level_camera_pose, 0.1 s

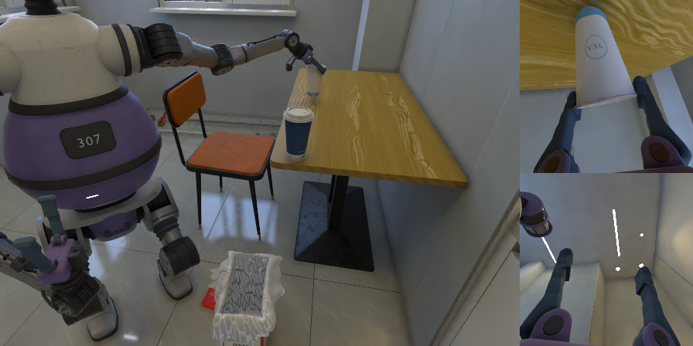R -395 375 412, 0 -100 0, 24 0 -97, 100. L 261 378 1458, 67 65 37, -48 0 88, 83. Camera 1261, 0 55 83, 100 0 0
R401594353500400500524500403100 L565595614567565537452500588083

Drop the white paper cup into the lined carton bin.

L567593611567565537452500588083
